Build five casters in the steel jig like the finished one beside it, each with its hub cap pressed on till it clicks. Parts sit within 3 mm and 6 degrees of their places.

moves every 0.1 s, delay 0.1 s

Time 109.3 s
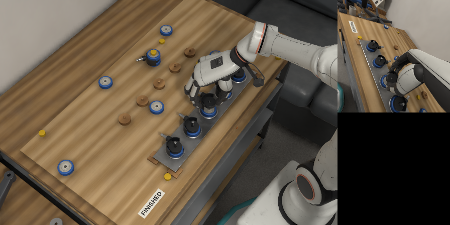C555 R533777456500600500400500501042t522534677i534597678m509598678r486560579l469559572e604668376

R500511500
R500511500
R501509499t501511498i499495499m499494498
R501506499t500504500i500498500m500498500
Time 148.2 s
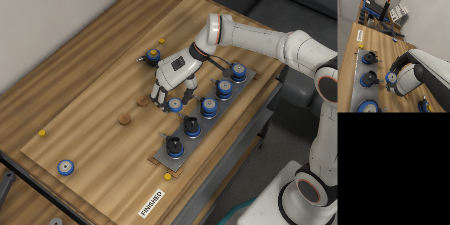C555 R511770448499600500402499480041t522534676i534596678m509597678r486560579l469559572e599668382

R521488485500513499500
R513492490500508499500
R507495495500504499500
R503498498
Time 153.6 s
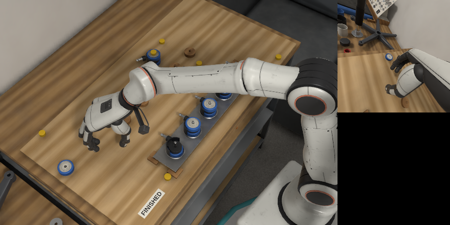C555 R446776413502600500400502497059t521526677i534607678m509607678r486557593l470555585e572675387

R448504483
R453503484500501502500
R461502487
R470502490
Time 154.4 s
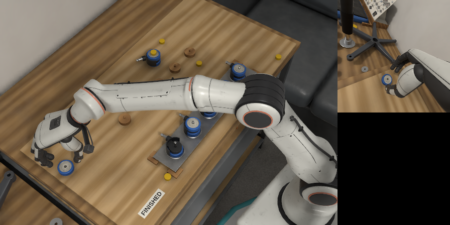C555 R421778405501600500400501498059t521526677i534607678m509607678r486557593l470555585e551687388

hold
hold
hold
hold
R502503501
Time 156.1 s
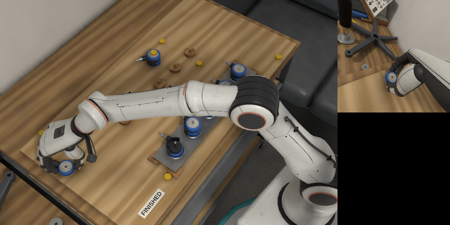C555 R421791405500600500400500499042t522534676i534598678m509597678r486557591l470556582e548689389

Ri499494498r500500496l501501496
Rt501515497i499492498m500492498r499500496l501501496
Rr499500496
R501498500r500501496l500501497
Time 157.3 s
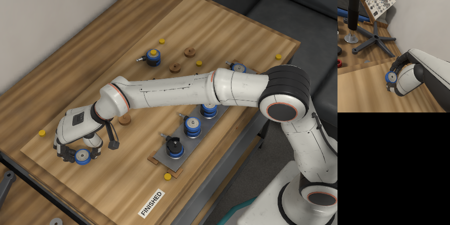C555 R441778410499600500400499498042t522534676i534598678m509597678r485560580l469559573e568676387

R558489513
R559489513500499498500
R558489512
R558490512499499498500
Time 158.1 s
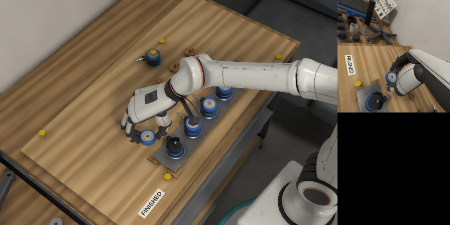C555 R490769420498600501400498495042t522534676i534598678m509597678r486561580l469559572e605668375

R537493509
R528495507
R519497504
R512498503
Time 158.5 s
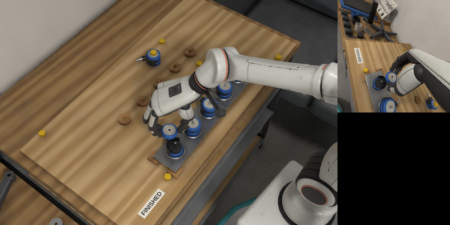C555 R503766423499600500400499495042t522534676i534598678m509597678r486561580l469559572e613669368

R505499502
R502500501500499499500
hold
hold
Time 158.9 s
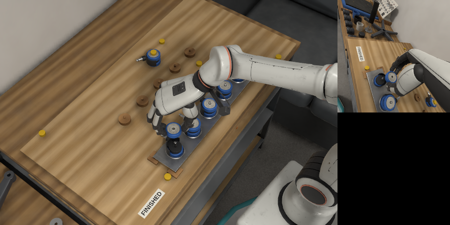C555 R504766424500600500400500494042t522534676i534598678m509597678r486561580l469559572e613669368

R500499500
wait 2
R501501498
R502503496
R503505493
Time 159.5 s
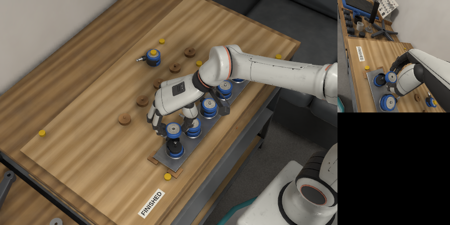C555 R504767423500600500400500494042t522534676i534598678m509597678r486561580l469559572e613669368

R503506491
R503507492
R503509494
R502510496
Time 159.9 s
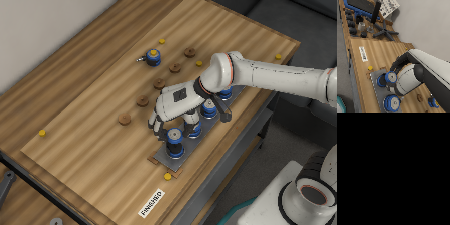C555 R505771419500600500400500494042t522534676i534598678m509597678r486561580l469559572e615669367

R501510498
R501509499
R500506500
R500504500
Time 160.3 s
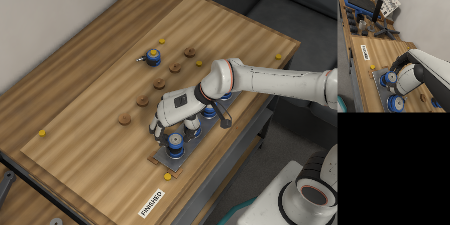C555 R505775419500600500400500494042t522534676i534598678m509597678r486561580l469559572e614669368

hold
R501501501
hold
hold
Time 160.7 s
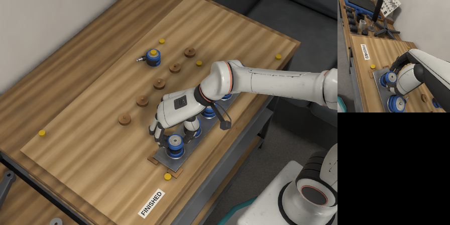C555 R505775419500600500400500494042t522534676i534598678m509597678r486561580l469559572e613669368

hold
R500501500
R500503500
R501506500
R501507500t500511498i500495499m499494498
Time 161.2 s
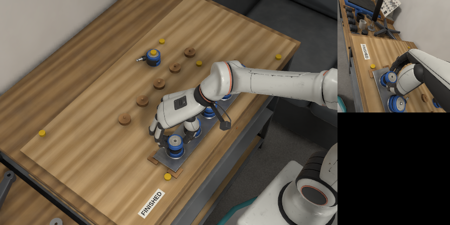C555 R505777419500600500400500494042t522534676i534598678m509597678r486561580l469559572e613669369

R501505500t500504500i500498500m500498500
R500502500t500499500i500501500m500501500
R501502500t500499500
R501502500t500499500i500502500m500502500
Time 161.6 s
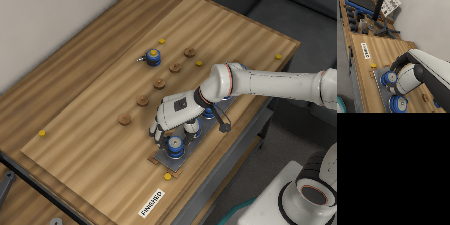C555 R505778419500600500400500494045t521532677i534599678m509597677r486561580l469559572e612669369

Rt500499500i500503500m500503501
Rt500495500i500506500m500509501r500499502l500499502
Ri500506500m500511501r500500505l500500504
Rm500508500r500499506l501497507
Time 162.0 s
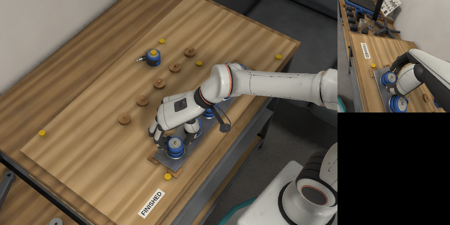C555 R505779419500600500400500494053t521529677i534603678m509604678r486561581l469559574e612669369

R500498500m500501499r500499504l501499504
R501495500r500496506l501498506
R501489500r500497505l501498504
R501482500m500499500r500498505l501498504
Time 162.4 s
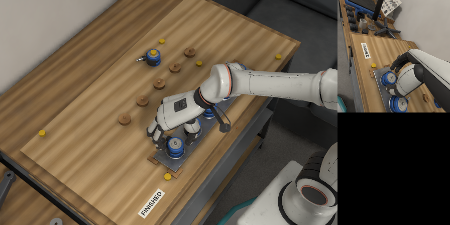C555 R505776419500600500400500494059t521526677i534606678m509607678r486557590l470556582e613669368

R501477500r500500503l500500502
R501477501r500500503l500500502
R500481501
R500487500
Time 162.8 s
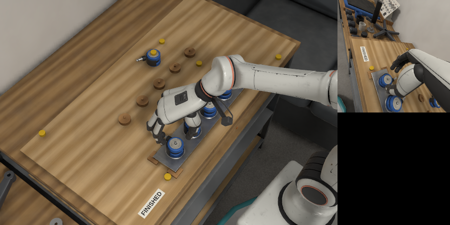C555 R505768419500600500400500494058t521526677i534606678m509607678r486557593l469555585e616670366

R500493500
R501497500
R501499500
hold
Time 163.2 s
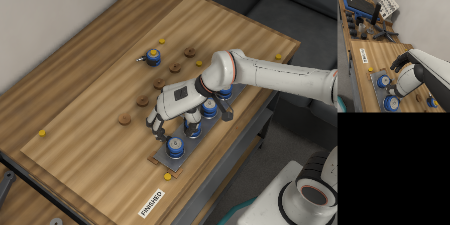C555 R505765419500600500400500494058t521526677i534606678m509607678r486557594l469555585e617670366

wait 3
Rt500498500i499504501m500498499
Rt500487502i497516503m499480489
Rt500472502i494529502m498465467
Rt500465499i490533498m500461445
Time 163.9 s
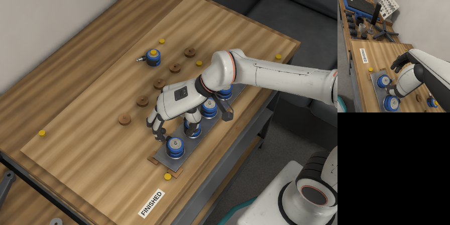C555 R505765419500600500400500494071t521511679i531625681m507583662r486557594l469555585e617670366

Rt500473496i491524495m501480448
Rm501496471
Rm501497489
Rm501498493
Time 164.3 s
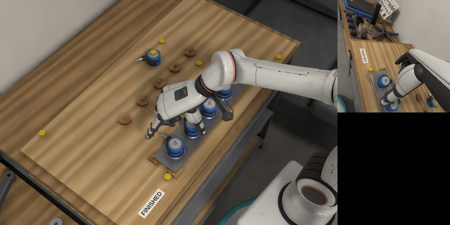C555 R505765419500600500400500494100t521485675i522649676m508564611r486557594l469555585e617670366

Rt500505501i500499500m500499495
R501500504t500511501i499493502
R503502510500499500500t500515501i499489502
R505504521499497500500t500513500i500485501
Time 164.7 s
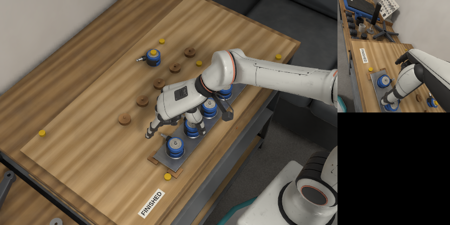C555 R506766420500600500400500494084t521496677i521641678m508562606r486557594l469555585e615669366

R508506532500495500500t500512500i500488500
R510509543500494500500t500513500i500490500
R512511552500493500500t500515500i500489500
R514512558500492499500t500513498i500489500
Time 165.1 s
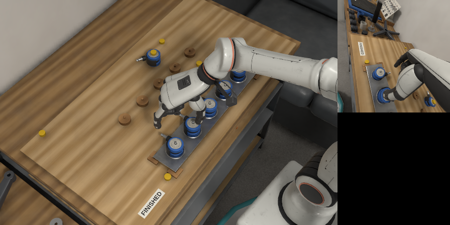C555 R509769435499600500401499486062t521511677i521627678m508562606r486557594l469555585e604668375

R515513561500492499500t500510495i500489500
R515513560501492500500t500508490i500489493
R514512559501492500500t501508484i500488487
R514512559501492499500t500503491i502488480
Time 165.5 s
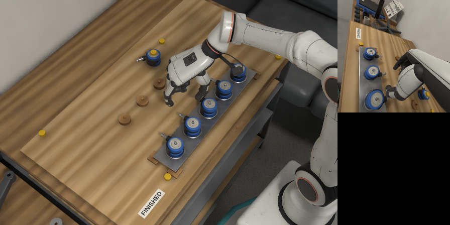C555 R516774462499600499404499473038t522526668i521610674m508562606r486557594l469555585e593671396

R514512559501492499500t501504490i502490486
R514512560501491499500t502508494i502491493
R514512558501492499500t501506495i500498499
R514512555501492500500i500497500
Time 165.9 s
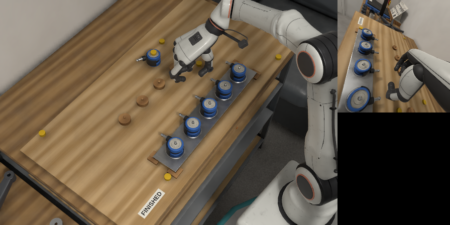C555 R522780488500600499408499460024t524534656i524596657m508562606r486557594l469555585e586682420

R512510549501493500500
R510508541501495499500
R507506531501496499500t501504500
R505504521502497500500t501503499i501497499m500500499r500500499l501500499
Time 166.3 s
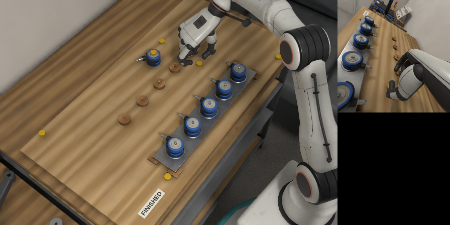C555 R527785510500600499413499451021t524536655i524595657m508562606r486557594l469555585e584695437

R503502513502498500500t500500499i500499500m501500500r499500500l501500500
R502500506t500500499i500498499r499500500
R500499502t500501501i500501500m500500501r500500501
Rt500502501
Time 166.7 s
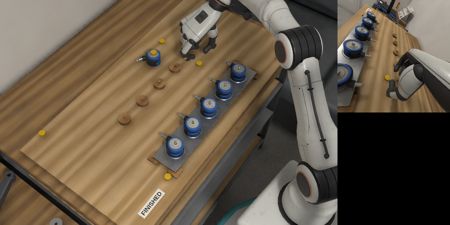C555 R528786515500600500414500449018t524538655i524594656m509561606r486557594l470555585e584699440

hold
hold
hold
R500499498
R499499498
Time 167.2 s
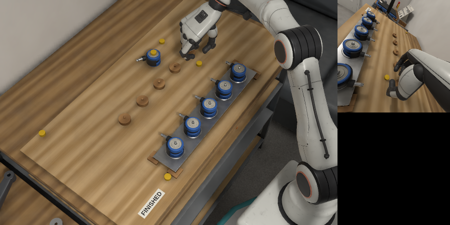C555 R528786515500600500414500449018t524539655i524595657m509561606r486557594l470555585e584698440

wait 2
R501499499
hold
R501500499
R502503497500499500500
R503508496500498500500
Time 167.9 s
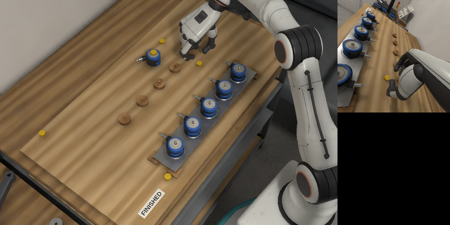C555 R528786514500600500414500449018t524539655i524595657m509561606r486557594l470555585e584698439

R503515496500497500500
R502519497t500503500i500496500
R501518498500499500500t500504500i500495500
R501513499t500504500i500495500
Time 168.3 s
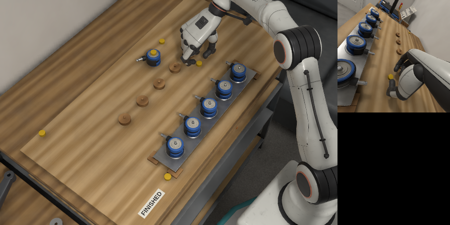C555 R529793513500600500416500446015t524540655i524593657m509561606r486557594l470555585e584700441

R501509499t500503500i500495500
R501505499i501495500
Rt500502500i500495500
R501502499t500503500i500495500
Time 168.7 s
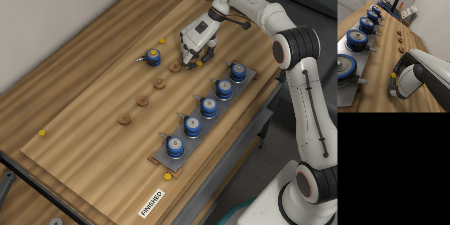C555 R529796513500600500416500446009t524544655i525588657m509561606r486557594l470555585e583701441

Rt500504500i500495500
Rt500500499i500498500
Rt500500499i500499499m500500498r500500498l500501499
Rm500500496r500501497l500501497
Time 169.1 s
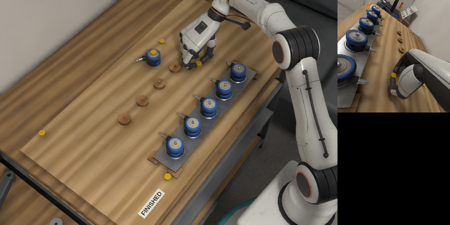C555 R528796513500600500416500446007t524545655i525586656m509561605r486557594l470555585e583701441

Rt500501500i500498500r500501496
Rm500500497l501500497
Rr500500498
Rm500500498
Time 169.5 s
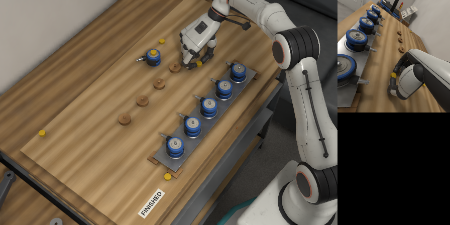C555 R528797513500600500416500446007t524545655i525586656m509561601r486557590l470556581e583701441

R502500500
R503496499
R504489498500501500500r500501499
R506477497500503500500t500502499i500498499
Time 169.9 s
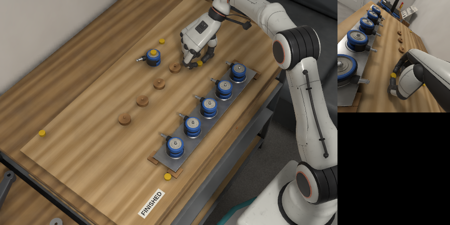C555 R529795513500600500415500447007t524545655i525586657m509561600r486558589l470556581e584700440

R513470494500507500500
R525471489500515500500
R536475484500521500500
R543478482500524500500
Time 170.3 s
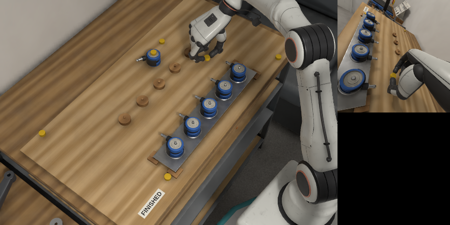C555 R542782508500600500405500470006t524546655i525585656m509561600r486558589l470556581e591687429

R543482482500524500500
R539485483500522500500
R532488485499518500500
R526490488499515499500
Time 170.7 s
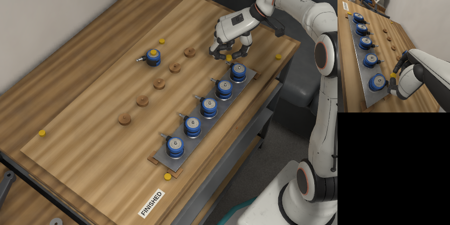C555 R558776501499600500400499502006t524546655i525585656m509561600r486558589l470556581e600676411

R520492491500511499500
R513494494500507499500
R507497497500504499500
hold
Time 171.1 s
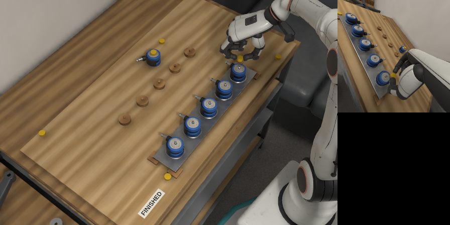C555 R563774499499600500401499512006t524546655i525585656m509561600r486558589l470556581e602673404

R501499499
hold
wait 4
R500501497
R499503494
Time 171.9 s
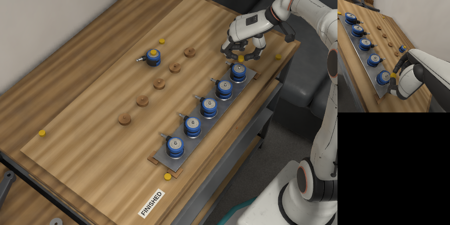C555 R563774498500600500401500512006t524546655i525585656m509561600r486558589l470556581e602673403

R499505492
R499507492
R499508494
R499510496
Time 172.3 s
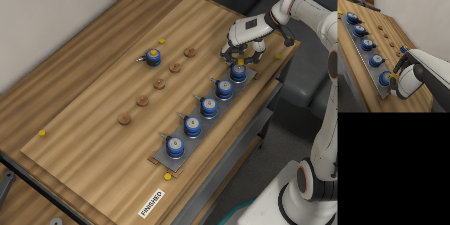C555 R563777495500600500401500512006t524546655i525585656m509561600r486558589l470556581e602672402

R500509498
R500507498
R500504499
R500502500
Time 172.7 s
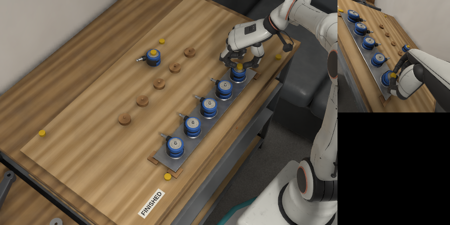C555 R563781495500600500401500512006t524546655i525585656m509561600r486558589l470556581e602672403

R500501500
hold
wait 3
R501501500
hold
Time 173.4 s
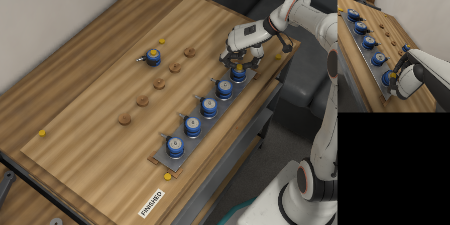C555 R563781495500600500401500512006t524546654i525585656m509561600r486558589l470556581e602673403

hold
hold
R500500499500499500500t500501500i500499500
Rt500499500i500499500
Ri500501500
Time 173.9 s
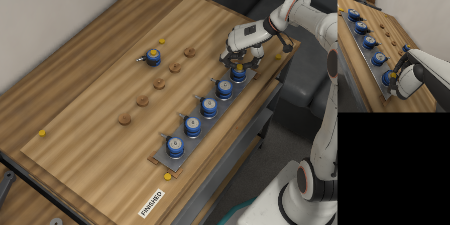C555 R563781495500600500401500511007t524545654i525585656m509561600r486558589l470556581e602673403

Rt500498500i500502500
Rt500498500i500503500
Rt500497500i499504500
Rt500495500i499509500m500500502r500500502l500500502
Ri498509500m500500503r500500503
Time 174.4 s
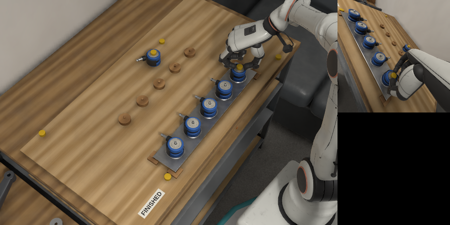C555 R563782495500600500401500511013t524541654i525591656m509561600r486558589l470556581e602673403

Ri499507501m500500503l500500503
R501495500i499504501m500500504r500499502
R502489501r500499502
R510485506500503500500i500498500l500500501
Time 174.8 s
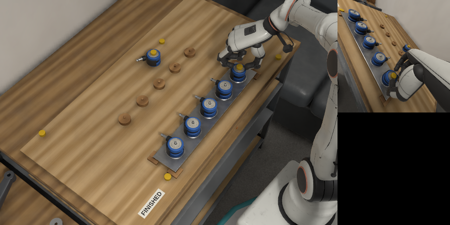C555 R563779495500600500401500511020t524538654i524598657m509561605r486557593l470556584e602672403

R521486513500506500500i500497500
R533495522500509500500
R542506529500512500500i500498500m500501500
R547513532500513500500i500499500
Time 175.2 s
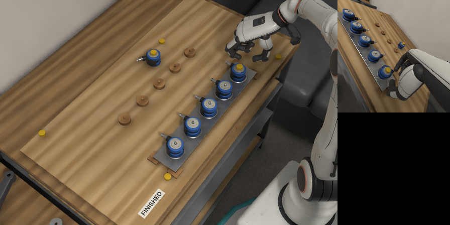C555 R574777503500600500402500522018t524538654i524595657m509561605r486557593l469556584e605674406

R548515532500513500500
R545514530500512499500
R539511526501511499500
R531508521501509499500
